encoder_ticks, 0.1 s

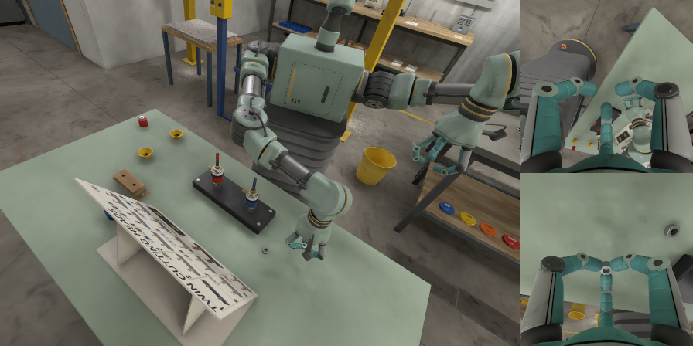R joints 84 -10 -95 58 -125 101 -19, 527 122 37, 0 0 -100, -56 -83 0, 13, tips 0 -15 132, 13 7 132, -12 7 132. L joints 141 67 -112 119 -107 130 46, 344 350 315, 0 -1 -100, 76 65 -1, 29, tips 0 22 133, 19 -11 132, -20 -11 132. Torso joints 346. Base. Camera 924 16 685, -70 -11 -71, -29 95 13
3000,1938,972,2711,629,3194,1833,13,0,-15,132,13,7,132,-12,7,132,3657,2811,776,3403,828,3523,2567,29,0,22,133,19,-11,132,-20,-11,132,346,0,0,2048

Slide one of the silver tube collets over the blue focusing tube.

3005,1953,976,2737,625,3201,1842,0,0,-10,129,4,3,126,-4,2,126,3657,2811,776,3404,828,3523,2567,29,0,22,133,19,-11,132,-20,-11,132,346,0,0,2048
